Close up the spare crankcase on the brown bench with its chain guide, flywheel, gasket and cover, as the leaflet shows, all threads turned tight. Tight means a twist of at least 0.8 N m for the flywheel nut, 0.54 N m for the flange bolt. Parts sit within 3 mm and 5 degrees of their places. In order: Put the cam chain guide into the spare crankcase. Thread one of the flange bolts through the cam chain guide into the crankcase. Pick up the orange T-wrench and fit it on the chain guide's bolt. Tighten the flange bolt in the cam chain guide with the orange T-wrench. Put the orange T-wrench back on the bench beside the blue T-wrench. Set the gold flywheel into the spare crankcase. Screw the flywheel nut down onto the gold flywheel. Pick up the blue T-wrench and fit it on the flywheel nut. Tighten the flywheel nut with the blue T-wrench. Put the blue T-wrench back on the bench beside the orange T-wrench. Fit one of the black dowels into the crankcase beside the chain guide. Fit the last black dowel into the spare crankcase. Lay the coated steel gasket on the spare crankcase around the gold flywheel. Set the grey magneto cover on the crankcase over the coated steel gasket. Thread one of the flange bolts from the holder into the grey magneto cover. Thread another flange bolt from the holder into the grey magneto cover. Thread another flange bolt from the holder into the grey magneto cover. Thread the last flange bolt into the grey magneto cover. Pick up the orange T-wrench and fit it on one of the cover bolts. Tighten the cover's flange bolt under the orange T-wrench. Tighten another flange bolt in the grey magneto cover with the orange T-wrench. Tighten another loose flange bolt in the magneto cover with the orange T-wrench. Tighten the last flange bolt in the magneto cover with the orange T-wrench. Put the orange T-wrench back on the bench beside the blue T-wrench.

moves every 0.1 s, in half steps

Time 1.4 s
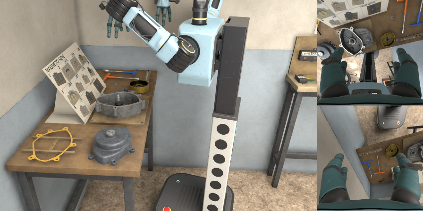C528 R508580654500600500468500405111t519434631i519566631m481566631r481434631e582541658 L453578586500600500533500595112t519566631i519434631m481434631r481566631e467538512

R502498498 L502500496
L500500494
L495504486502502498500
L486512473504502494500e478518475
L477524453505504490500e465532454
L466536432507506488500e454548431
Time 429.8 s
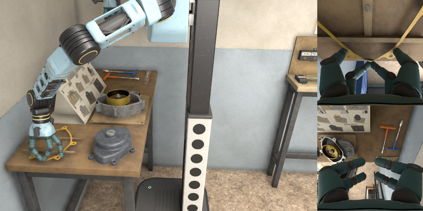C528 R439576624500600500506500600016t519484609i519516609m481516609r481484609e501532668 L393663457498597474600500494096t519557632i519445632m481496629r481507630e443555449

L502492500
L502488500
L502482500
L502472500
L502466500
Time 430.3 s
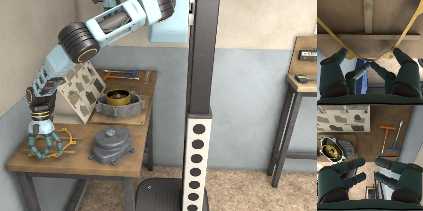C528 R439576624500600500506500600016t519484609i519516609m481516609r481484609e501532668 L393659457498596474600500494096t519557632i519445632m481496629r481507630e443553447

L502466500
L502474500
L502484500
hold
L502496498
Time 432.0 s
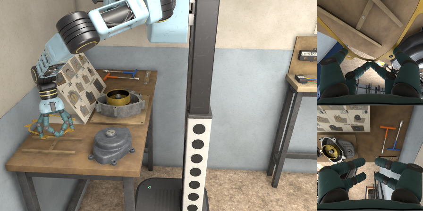C528 R439577624500600500506500600016t519484609i519516609m481516609r481484609e501532668 L407643468514596478584500554096t519557632i519445632m481496629r481507630e446544440

L543480538500432500500e500494498
L541482540500432500500
L539484541500434500500
L537484541500434500500
L537486541502434500500
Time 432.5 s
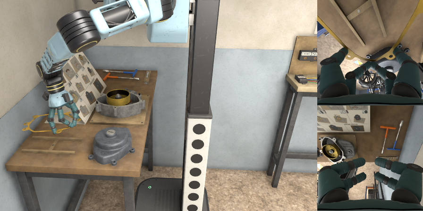C528 R439576624500600500506500600016t519484609i519516609m481516609r481484609e501532668 L414640476522596486553500585096t519557632i519445632m481496629r481507630e447543439

L537486539502432500500
L535488540502432500500
L533488542500432498500
L531488542500432498500
L529488541500432500500
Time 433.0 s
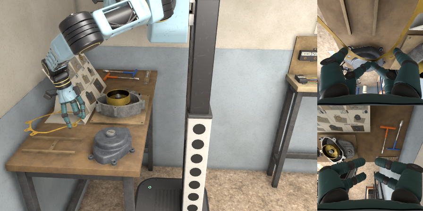C528 R439576624500600500506500600016t519484609i519516609m481516609r481484609e501532668 L422637486527596500500500600096t519557632i519445632m481496629r481507630e449544436

L529488541502434500500
L527490541502434500500e507496492
L525490542502434500500
L524490544500432500500
L524490544500432500500
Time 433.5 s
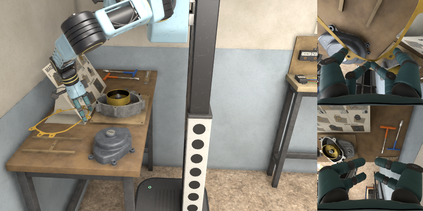C528 R439576624500600500506500600016t519484609i519516609m481516609r481484609e501532668 L427635496523596513453500588096t519557632i519445632m481496629r481507630e451543434

L523490542500432500500
L521492543502434500500
L519492543502434500500
L517492543502434500500
L517492543500432500500
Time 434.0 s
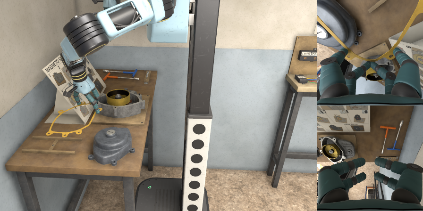C528 R439576624500600500506500600016t519484609i519516609m481516609r481484609e501532668 L431633505515596523417500555096t519557632i519445632m481496629r481507630e453544432

L515492544500432500500
L514492546502432500500
L514492546502432500500e492508510
L512492547502432500500
L509492545500434500500
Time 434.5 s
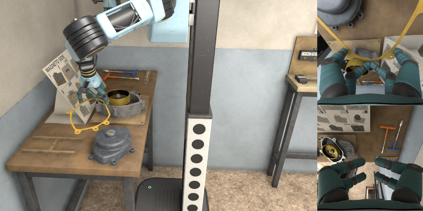C528 R439577624500600500506500600016t519484609i519516609m481516609r481484609e501532668 L433632515502596527400500508096t519557632i519445632m481496629r481507630e452546433

L508494545500434500500
L508494545500432500500
L506494546502432500500
L504494546502432502500
L502496547502432502500e480532541
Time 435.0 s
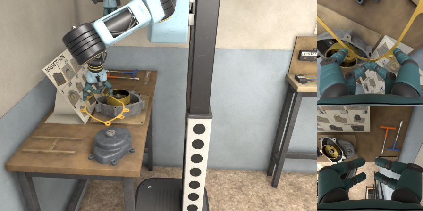C528 R439576624500600500506500600016t519484609i519516609m481516609r481484609e501532668 L433631524490596526406500465096t519557632i519445632m481496629r481507630e449552439

L502496547500432502500e477532548
L500496547500432500500e477534554
L497496546500432500500e479538557
L495496546500432500500e482540561
L495498546502432502500e485540564
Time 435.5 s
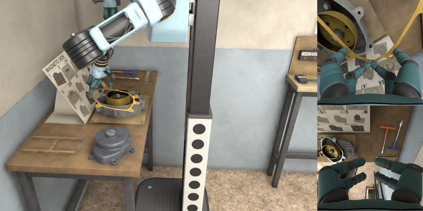C528 R439577624500600500506500600016t519484609i519516609m481516609r481484609e501532668 L432630535478596516439500421096t519557632i519445632m481496629r481507630e445559450

L495500546502432502500e488538568
L493500546502434502500e494542571
L491502547500434500500e521574571
L491506545500436500500e556606572
L493514536500448500500e564602562
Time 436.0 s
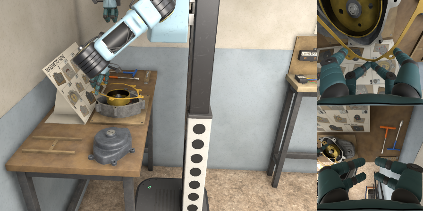C528 R439577625500600500506500600016t519484609i519516609m481516609r481484609e501532668 L430630545473596506478500402096t519557632i519445632m481496629r481507630e446572465

L495520526500466500500e553574550
L495518515500482502500e531538530
hold
L498504502
hold
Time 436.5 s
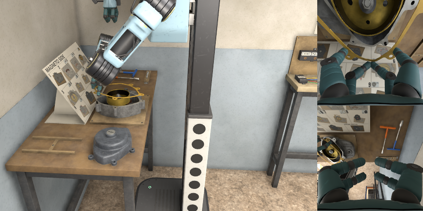C528 R439577624500600500506500600016t519484609i519516609m481516609r481484609e501532668 L429633548472596501494500400096t519557632i519445632m481496629r481507630e453582471

hold
hold
L504506499500504500500
L506512499500506500500
L506518501500508500500
L506520501500508500500
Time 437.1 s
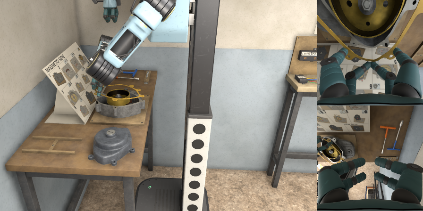C528 R439577624500600500506500600016t519484609i519516609m481516609r481484609e501532668 L429635549472596502492500400096t519557632i519445632m481496629r481507630e454582472

L506516501
L506510499
hold
hold
hold
hold
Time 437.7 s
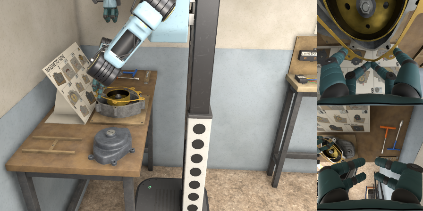C528 R439577624500600500506500600016t519484609i519516609m481516609r481484609e501532668 L430638549472596503489500401096t519557632i519445632m481496629r481507630e454583471

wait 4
L501502496
L499506496t500482502r500478487
L500510498
L502510498
hold
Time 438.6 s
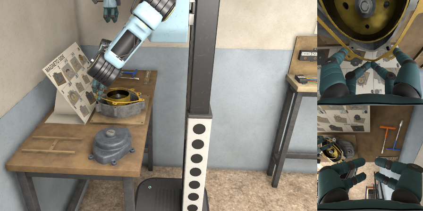C528 R439577624500600500506500600016t519484609i519516609m481516609r481484609e501532668 L430639549472596503489500401096t519557632i519445632m481496629r481507630e454583472

L502504498
L502504498
L502506498500502500500
hold
L502504498500500500500
